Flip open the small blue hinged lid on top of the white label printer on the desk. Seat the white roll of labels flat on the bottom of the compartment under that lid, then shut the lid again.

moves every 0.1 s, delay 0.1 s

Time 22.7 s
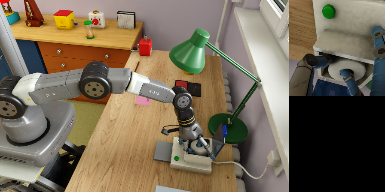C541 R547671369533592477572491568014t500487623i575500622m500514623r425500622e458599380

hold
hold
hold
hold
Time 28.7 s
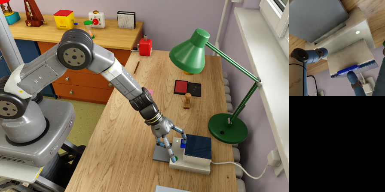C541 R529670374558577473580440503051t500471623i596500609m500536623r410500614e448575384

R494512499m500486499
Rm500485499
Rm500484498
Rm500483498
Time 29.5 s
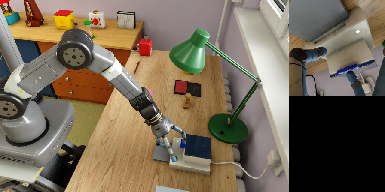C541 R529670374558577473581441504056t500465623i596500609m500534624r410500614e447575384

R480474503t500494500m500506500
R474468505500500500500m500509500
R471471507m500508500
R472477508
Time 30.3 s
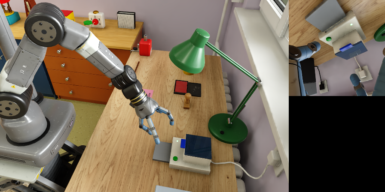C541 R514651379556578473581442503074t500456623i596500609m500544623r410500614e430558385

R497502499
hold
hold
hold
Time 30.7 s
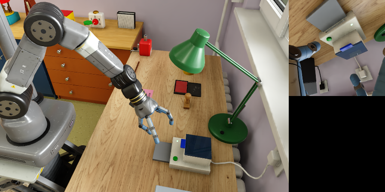C541 R514651379556578473582442503074t500456623i596500609m500544623r410500614e430558385

hold
R497502499
R498502499
hold
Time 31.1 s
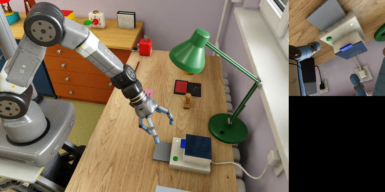C541 R515651379556578473582442503074t500456623i596500609m500544623r410500614e430558385

hold
hold
hold
hold
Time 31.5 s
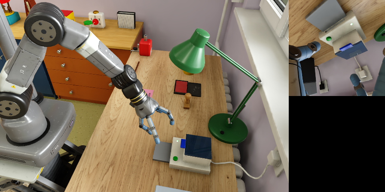C541 R515651379556578473582442503074t500456623i596500609m500544623r410500614e430558385

hold
hold
hold
hold
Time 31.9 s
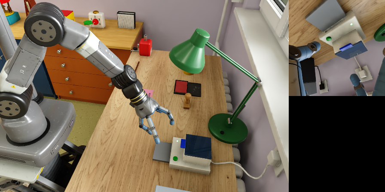C541 R515651379556578473582442503074t500456623i596500609m500544623r410500614e430558385

hold
hold
hold
hold
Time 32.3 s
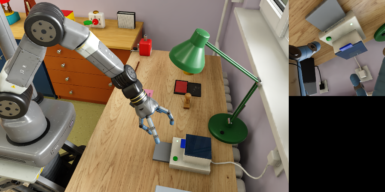C541 R515651379556578473582442503074t500456623i596500609m500544623r410500614e430558385

hold
hold
hold
hold
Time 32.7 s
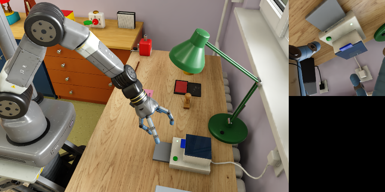C541 R515651379556578473582442503074t500456623i596500609m500544623r410500614e430558385

done
